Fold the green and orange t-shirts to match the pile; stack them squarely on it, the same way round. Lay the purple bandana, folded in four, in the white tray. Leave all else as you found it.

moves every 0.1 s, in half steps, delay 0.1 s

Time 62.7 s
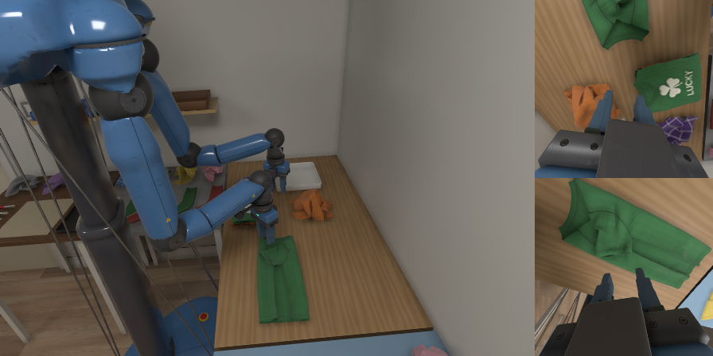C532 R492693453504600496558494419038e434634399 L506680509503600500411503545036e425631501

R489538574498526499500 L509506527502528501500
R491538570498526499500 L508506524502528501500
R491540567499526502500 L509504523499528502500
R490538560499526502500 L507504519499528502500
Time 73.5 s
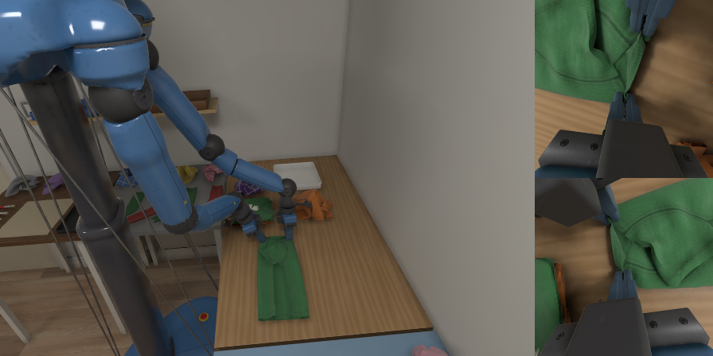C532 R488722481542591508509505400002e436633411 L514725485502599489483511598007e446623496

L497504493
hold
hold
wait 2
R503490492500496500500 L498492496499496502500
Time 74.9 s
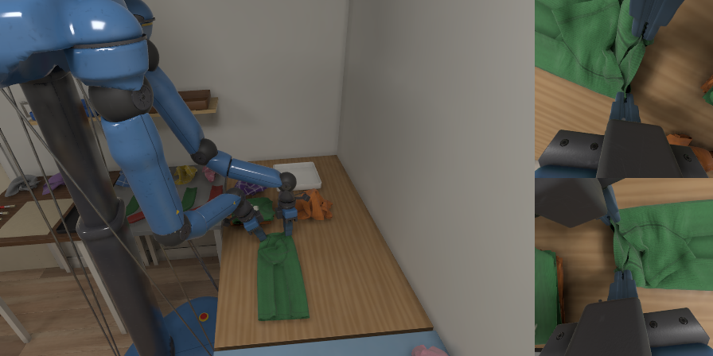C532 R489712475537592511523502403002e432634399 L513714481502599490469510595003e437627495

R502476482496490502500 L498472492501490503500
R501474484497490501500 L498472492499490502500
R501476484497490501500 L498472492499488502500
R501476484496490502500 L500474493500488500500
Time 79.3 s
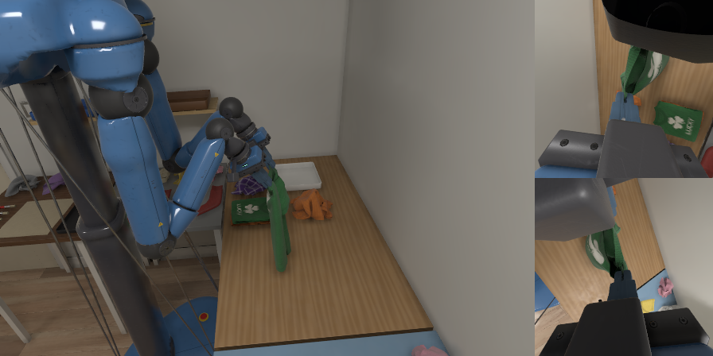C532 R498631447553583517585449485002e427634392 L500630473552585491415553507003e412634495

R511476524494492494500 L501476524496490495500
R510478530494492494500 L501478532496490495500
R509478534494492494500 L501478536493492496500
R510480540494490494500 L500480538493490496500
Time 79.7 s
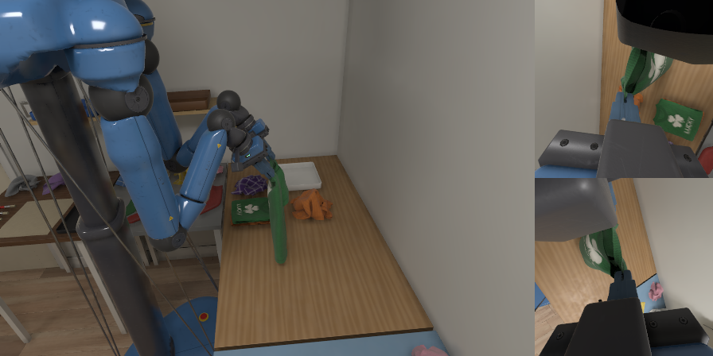C532 R500626452555582517583445492002e432634397 L501626478555583492417556500003e413634496

R511482542494490494500 L500482540496490495500
R512484545494490494500 L502484542496490495500
R511486542496492495500 L503486540496490495500
R506492525 L503492525
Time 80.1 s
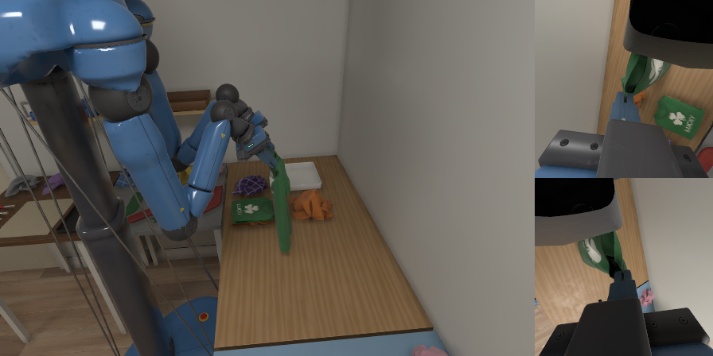C532 R502622462557580517581442500002e437633405 L501622488559581493419558492003e413634497

R502496508498498499500
R500498500
L499498497
hold
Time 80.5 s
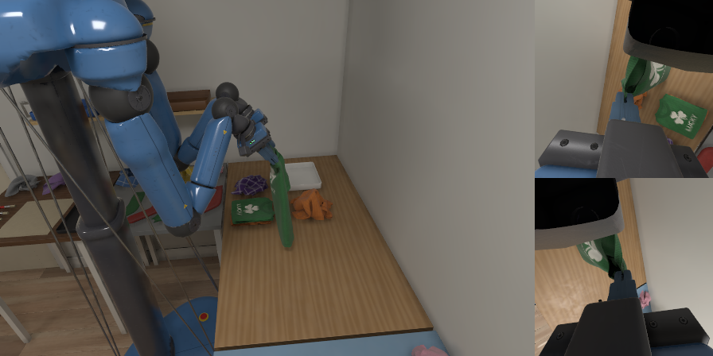C532 R503622464558580517581441502002e439633408 L501622490560580493420559491003e413634498

hold
hold
hold
hold
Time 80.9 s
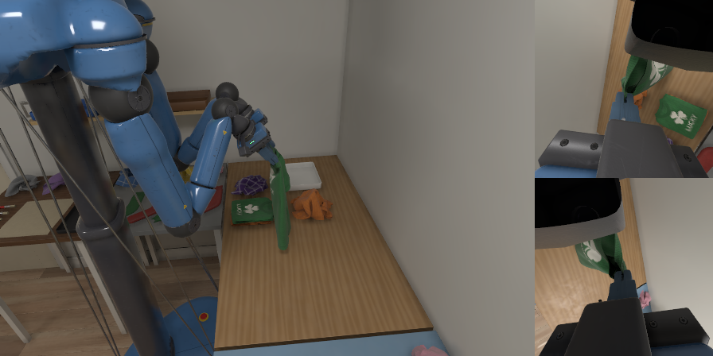C532 R503622464558580517581441502002e439633408 L501622490560580493420559491003e413634498

hold
hold
hold
hold
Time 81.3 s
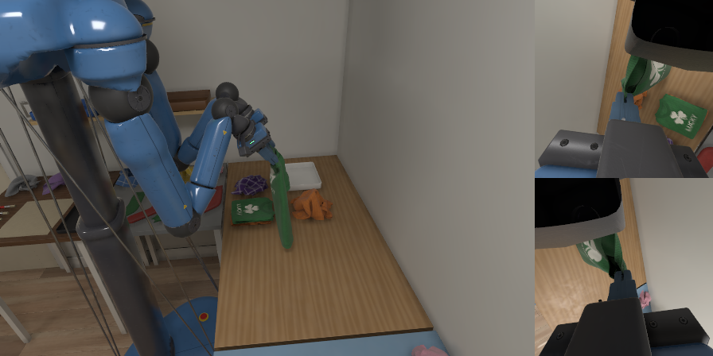C532 R503622464558580517581441502002e439633408 L501622490560580494420559491003e413634498

hold
hold
hold
hold
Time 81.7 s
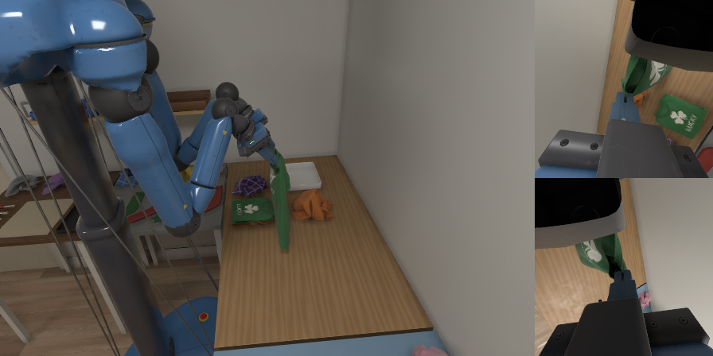C532 R503622464558580517581441502002e439633408 L501622490559580493420559491003e413634498

hold
hold
hold
hold
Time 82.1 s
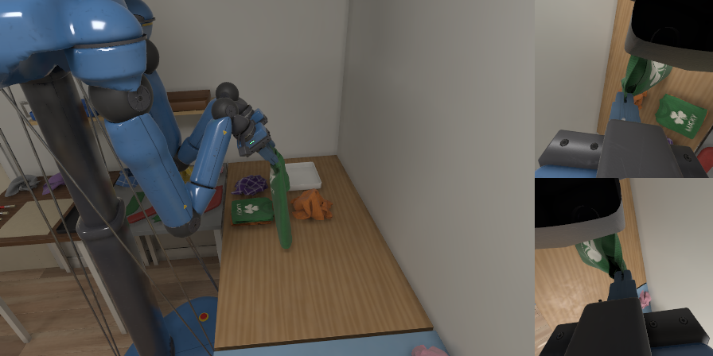C532 R503622464558580517581441502002e439633408 L501622490559580494420559491003e413634498

hold
hold
hold
hold
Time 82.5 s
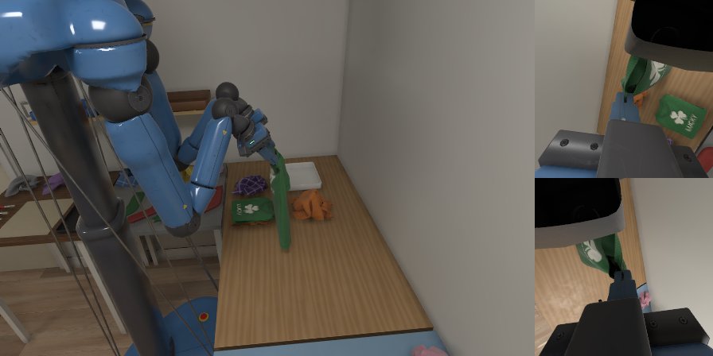C532 R503622464558580517581441502002e439633408 L501622490559580493420559491003e413634498

hold
hold
hold
R501498503 L500498504
R500498507 L499498509
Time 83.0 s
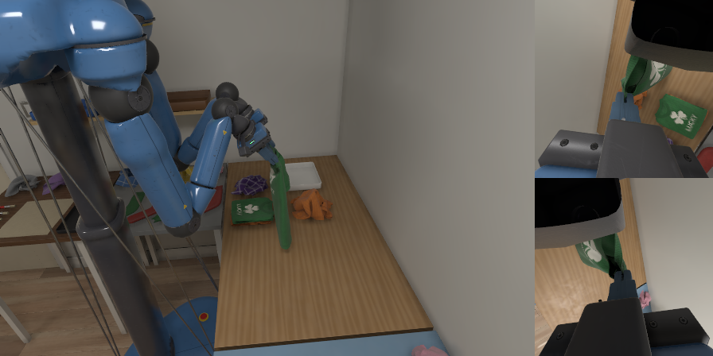C532 R503622464558580517581441502002e439633409 L501622490559580494420559491003e413634498

R498496515 L499496516
R498496522 L499496521
R500496531 L499494528
R499494535 L497494534498498499500
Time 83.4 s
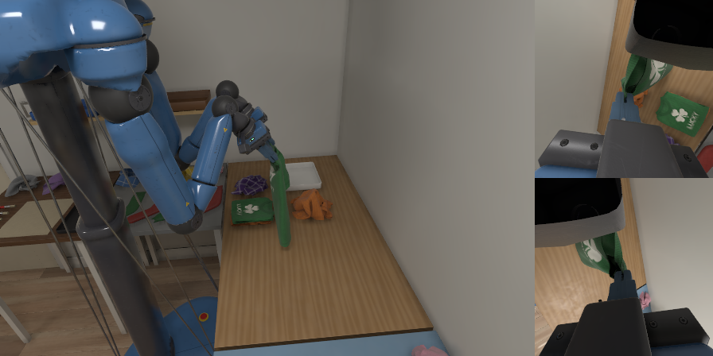C532 R503621469558580517581441502002e440632412 L501621494560580493420559491003e413634499

R499492539 L498494541
R498492544 L497494546
R498494548500498500500 L496494547
R497496550 L497496550500498500500
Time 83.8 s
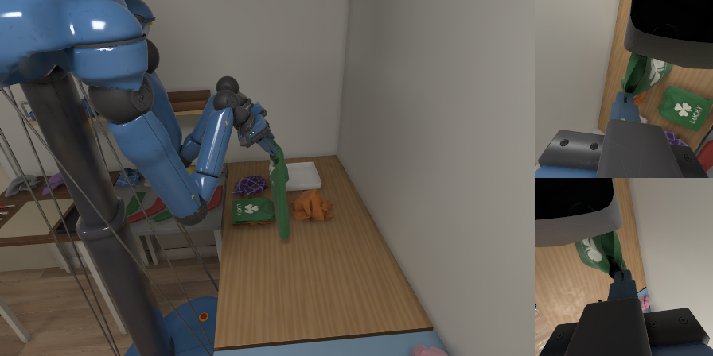C532 R502620477558580517581441502002e442631417 L500620503560580493420559490003e414634500

R497496553 L496496552
R497496553498498499500 L496496552
R496498554 L496498554499498502500
R495500556 L496500554
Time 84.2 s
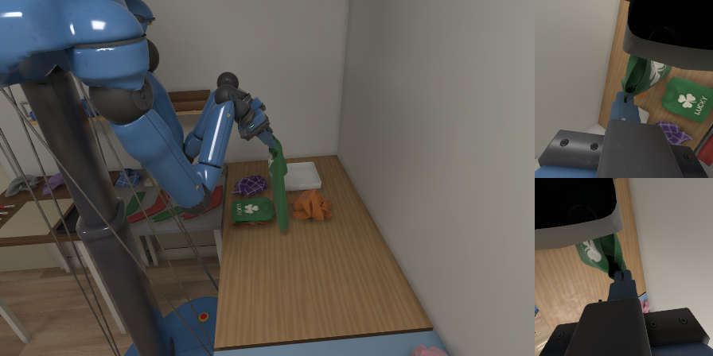C532 R502619491558580517581441504002e444627428 L499619516559580493420559489003e416633504

R495502553501498503500 L496502554
R494502551 L495502553501498503500
R495504549 L494504551
R496506547 L493506548
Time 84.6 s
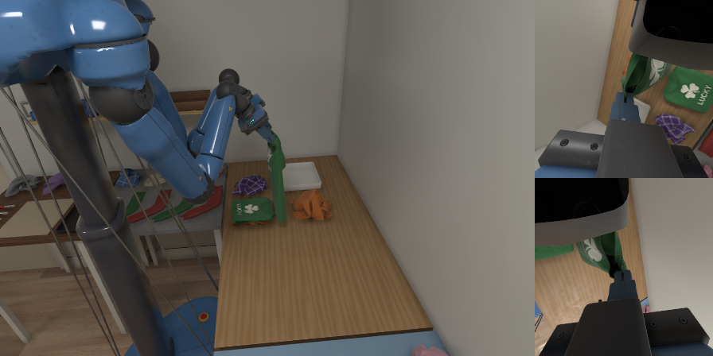C532 R501620502557581517581442504002e445624435 L498620528558581493419557488003e418632507

R494506546499498502500 L494508543499498502500
R495506542 L493506541
R495506537 L495506537
R494508532 L496508533499500502500
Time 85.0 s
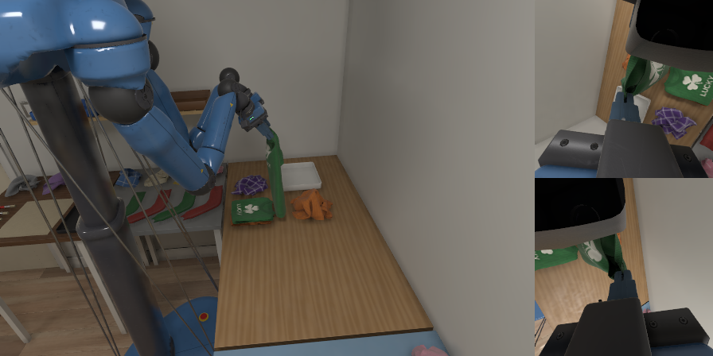C532 R500622512556581517582443505002e445620440 L497621537558581493419557487003e418632510

R496506526499498502500 L496506526
R497504519 L495504518
R499502513 L496504514
R497502508 L499502509
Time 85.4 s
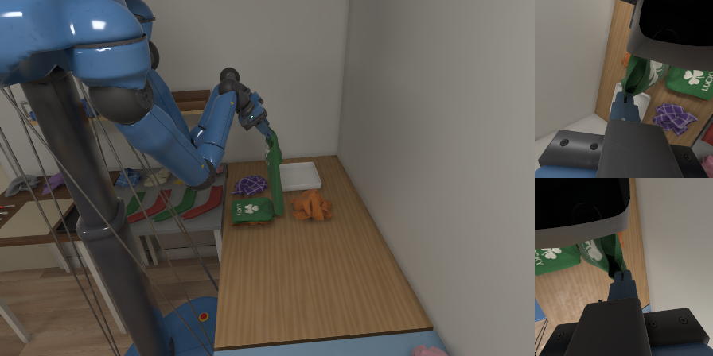C532 R499623517555582517582443506002e446619443 L496623542557582493418556487003e419632512

hold
hold
hold
hold
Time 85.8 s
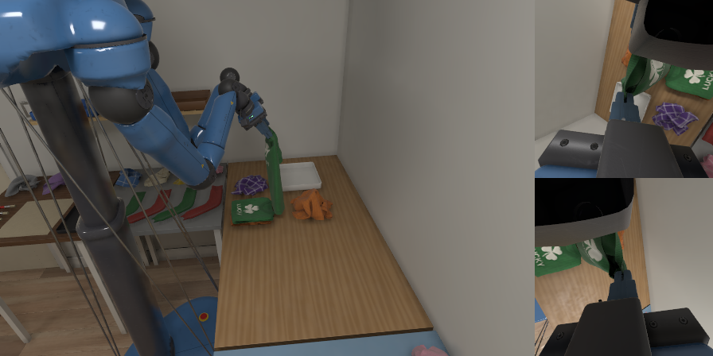C532 R499623517555582517582443506002e445619443 L496623543557582493418556487003e419632512

hold
hold
hold
hold
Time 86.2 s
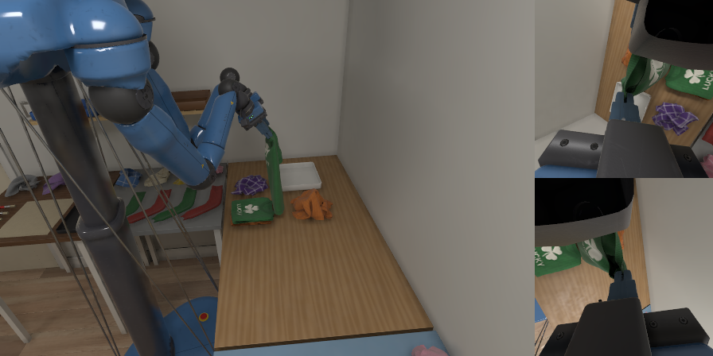C532 R499623517555582517582443506002e445619443 L496623543557582493418556487003e419632512

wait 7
R501498498
R505498496500502500500 L503500495 B500500503
R507500493 L508500491500502500500 B500500506
R507500488500504500500 L512500489500504500500 B499500508
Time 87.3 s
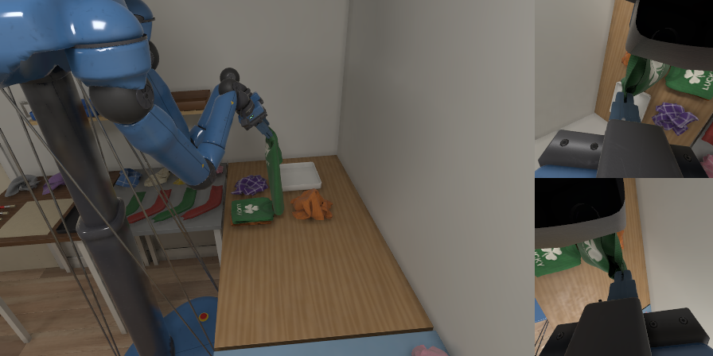C532 R499623517555582517582443506002e446619443 L496623543557582493418556487003e418632512

R511500483500504500500 L516498486500504500500 B499500510
R515498481500506500500 L519498481500504500500 B499500512
R516498479500506500500 L521498478500506500500 B499500515
R519500477500506500500 L525500476498508499500 B499500517
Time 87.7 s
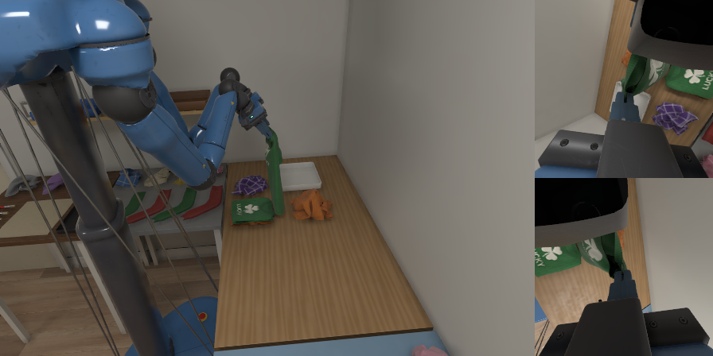C532 R499623517555582517582444505002e446619444 L496623542557582493418556487003e418631513

R522500473500508500500 L528500475498508499500 B499500518
R523500472500508500500 L530498472500508500500 B499500519
R525500468498508499500 L531498470500508500500 B499500521
R524498466498508499500 L532500468500508500500 B499500522
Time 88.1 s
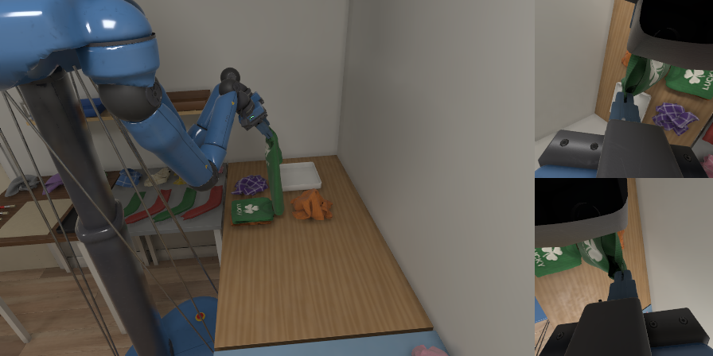C532 R499623517555582517582444505002e448621444 L497623542557582493418556488003e416630514

R524498466500510500500 L533500466500508500500 B499500522
R526500467500510500500 L533498466498508499500 B499500523
R525500468500510500500 L533498466498510499500 B499500523
R525500468500510500500 L532500468500510500500 B499500522
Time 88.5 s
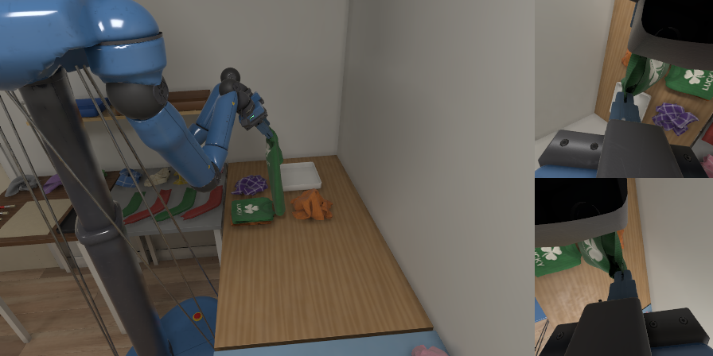C532 R499623517555582517583444505002e449622445 L497623542557582493418556487003e415629515

R525498468500508500500 L532500468500508500500 B498500522
R523498467498508499500 L531498470500508500500 B498500521
R521500471498508499500 L528498470500508500500 B499500520
R520500472500508500500 L526498474500508500500 B499500518
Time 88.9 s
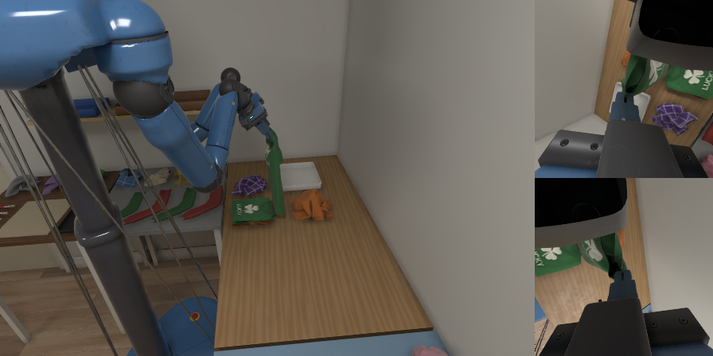C532 R499623517555582517582444505002e450623446 L497623542556582493418555488003e413628515

R520500475500506500500 L526500478498506499500 B499500517
R517500480500506500500 L523498479498506499500 B499500515
R513498482 L519498481500504500500 B500500513
R511498483500504500500 L514500485500504500500 B500500510
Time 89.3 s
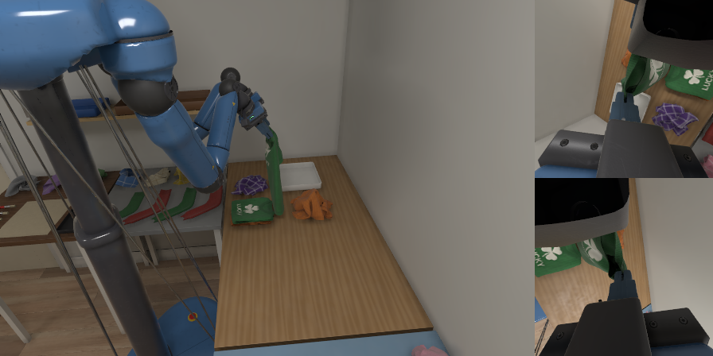C532 R499623517555582517583444505002e450624446 L497623542556582493418555487003e412627515

R509500486 L510500488 B499500508
R505500492498502499500 L508498491 B499500506
hold
R501498498 L501498498
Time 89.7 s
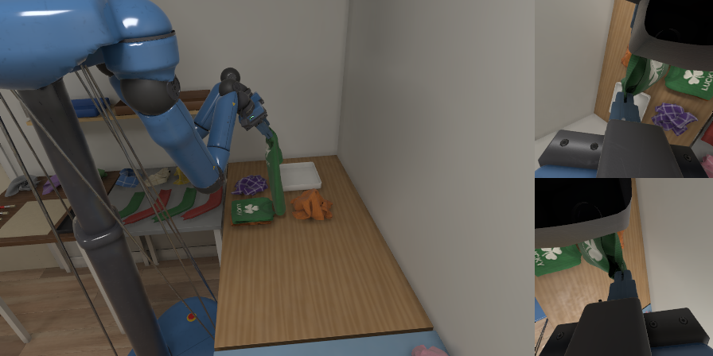C532 R499623517555582517582444505002e450624446 L496623542557582493418555487003e412627515

L500500500500502500500
hold
hold
hold
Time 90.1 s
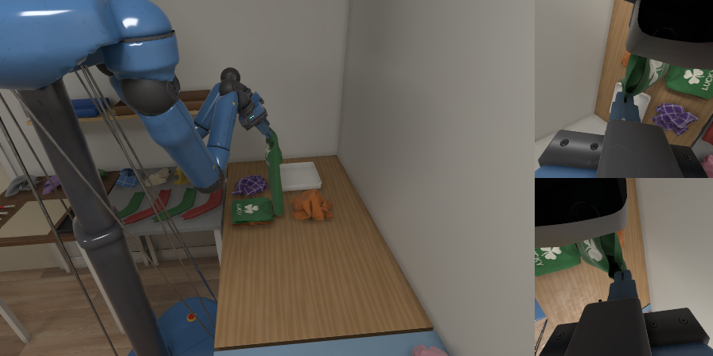C532 R499623517555582516582444505002e451624446 L497623542556582492418555488003e412627515

hold
hold
hold
hold
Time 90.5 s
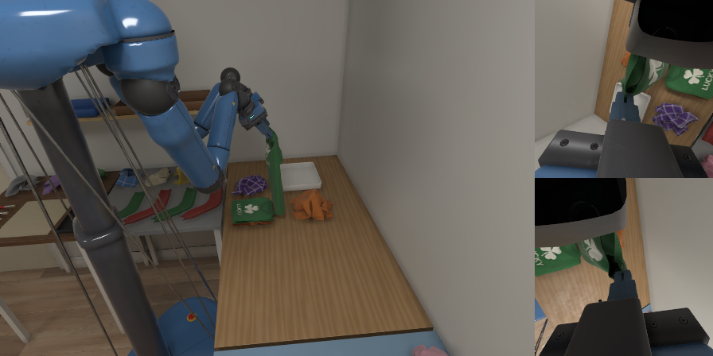C532 R499623517555582517582443505002e451624446 L496623542556582492418555488003e412627515

hold
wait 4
R500504500 L499504502
R497508501 L499508502
R496508502501500503500 L496508502499498502500
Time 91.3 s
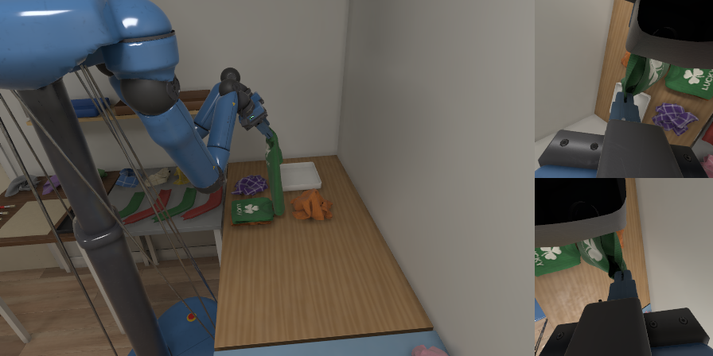C532 R499623517555582517582443505002e451624446 L496623542556582492418555488003e412627515

R494508501 L494510501
R496510500501498503500 L494512501501500503500
R493512500 L493512500501500503500
R491512499501500503500 L489512498
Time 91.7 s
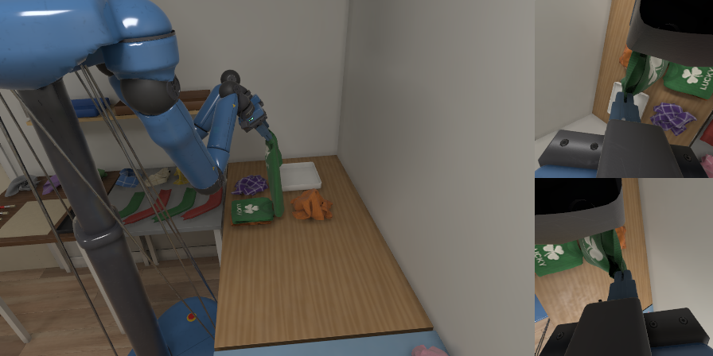C532 R498626517553583517583445506002e450625445 L495626543555583493417554487003e410628514

R487514499500500504500 L487512499500500504500
R482514498500500504500 L482512498
R481514497500500504500 L481514497500500504500
R478516498500498504500 L478516498500500504500
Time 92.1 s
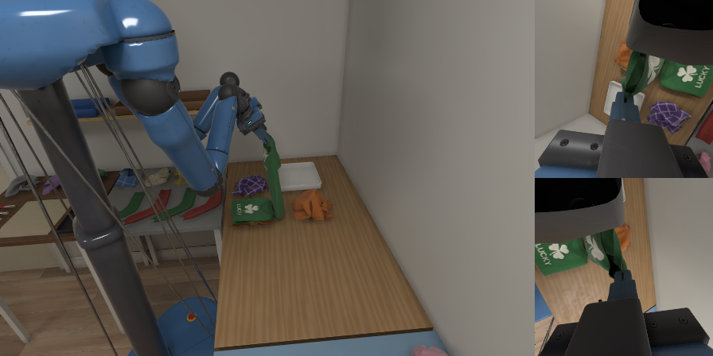C532 R496629517551584517585447505002e449626444 L493629542553584492416552487003e408629513

R478516498500498504500 L478516498500500504500
R479516496498500506500 L478516498498500506500
R479518496498500506500 L481518497500500507500
R479518499498500506500 L481518497500500507500
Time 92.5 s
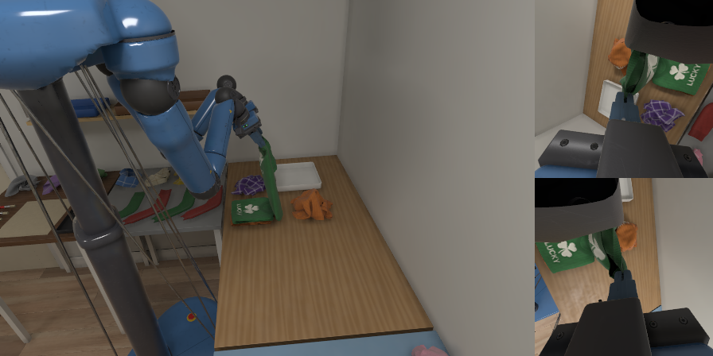C532 R490633516548586517587451506002e448627441 L487633542549587492413548487003e405630512

R479518499498500506500 L479518496498500506500
R478518498500498507500 L478518498500500504500
R478520498501498506500 L478520498500500504500
R478520498500500504500 L478520498500500507500
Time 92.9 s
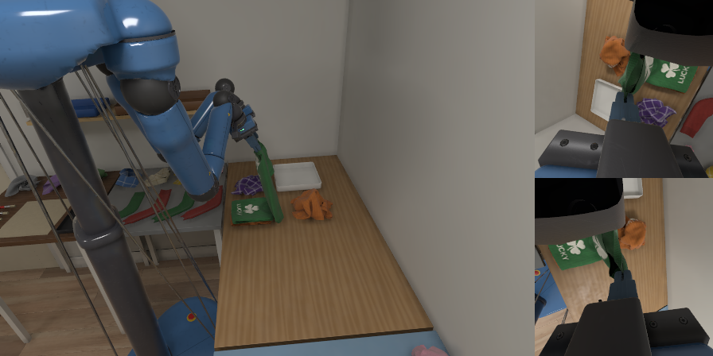C532 R486637516543589517589455507002e446628439 L483637541546589492411545487003e401631510

R479520496498500506500 L478520498500500507500
R478520498500500507500 L478520498498500506500
R478522498500498507500 L478522498498500506500
R476522497498498506500 L478522498500500507500
